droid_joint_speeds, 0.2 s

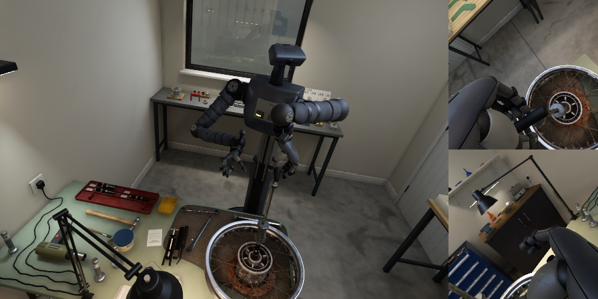R joints 36 26 -74 122 -29 -71 152, 501 44 443, 57 78 -26, 81 -59 0, 75, tips 15 2 124, 24 92 126, 6 92 125, -10 41 65, -22 39 59. L joints 119 26 -115 59 107 -107 138, 623 253 620, 13 -32 -94, 35 -87 34, 28, tips 15 -24 125, 21 -66 126, 4 -69 125, -12 -69 121, -28 -72 109. Torso joints 923. Base. Camera 1359 403 1157, -75 -38 -54, -51 85 11

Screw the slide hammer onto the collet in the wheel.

[0.00, 0.00, 0.00, 0.00, 0.00, 0.00, 0.00, 0.22, 0.000, 0.000, 0.000, 0.000, 0.000, 0.000, 0.000, 0.000, 0.000, 0.000, 0.000, 0.000, 0.000, 0.000, 0.000, 0.00, -0.01, 0.00, -0.01, 0.00, 0.00, 0.00, 0.81, 0.000, -0.022, -0.001, 0.000, 0.019, 0.005, 0.000, 0.024, 0.000, 0.000, 0.018, 0.000, 0.000, 0.020, 0.000, 0.000, 0.000, 0.000, 0.00]
